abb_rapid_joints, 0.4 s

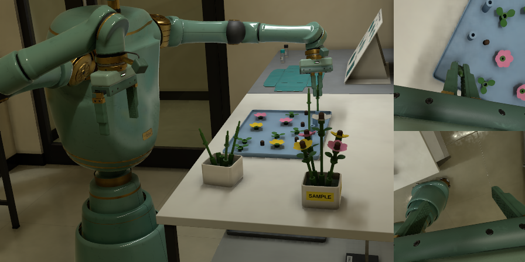R joints 162 87 -129 116 158 -141 85, 361 -440 1083, 0 0 -100, 0 -100 0, 110. L joints 84 56 -74 52 131 -97 -45, 584 473 901, 14 -32 -94, -92 -38 0, 8. Torso joints 284. Base. Camera 1047 -1427 1457, -42 84 -33, 90 42 -8
T_ROB_R: MoveAbsJ [161.5,87.0,-128.5,116.1,158.2,-141.3,85.3], vmax, fine, tool0;
T_ROB_R: g_MoveTo 110.0;
T_ROB_L: MoveAbsJ [83.7,56.1,-73.8,51.9,130.5,-97.1,-45.3], vmax, fine, tool0;
T_ROB_L: g_MoveTo 7.6;
Set_torso [284.2];
Set_base [0.0,0.0,0.0];

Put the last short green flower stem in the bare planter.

T_ROB_R: MoveAbsJ [161.5,87.0,-128.5,116.1,158.2,-141.4,85.3], vmax, fine, tool0;
T_ROB_L: MoveAbsJ [85.4,56.8,-73.6,53.2,131.2,-99.3,-43.0], vmax, fine, tool0;
T_ROB_L: g_MoveTo 0.5;
Set_base [0.0,-0.1,0.0];
